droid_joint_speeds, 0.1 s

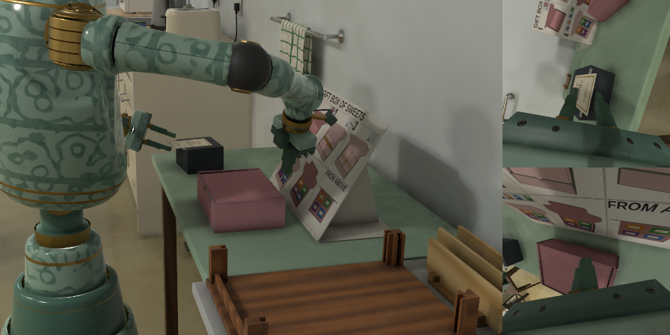R joints 89 27 -105 81 -94 64 10, 518 -72 910, -3 37 -93, 33 -87 -36, 0. L joints 5 86 -78 116 71 65 51, 303 376 864, 90 -29 -32, -35 -6 -94, 30. Torso joints 359. Base. Camera 41 -1600 1412, 24 92 -30, 97 -24 1

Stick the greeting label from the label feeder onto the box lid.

[0.00, 0.00, 0.00, 0.00, 0.00, 0.00, 0.00, 1.00, 0.00, 0.00, 0.00, 0.00, 0.00, 0.00, 0.00, 0.73, 0.000, 0.000, 0.000, 0.00]
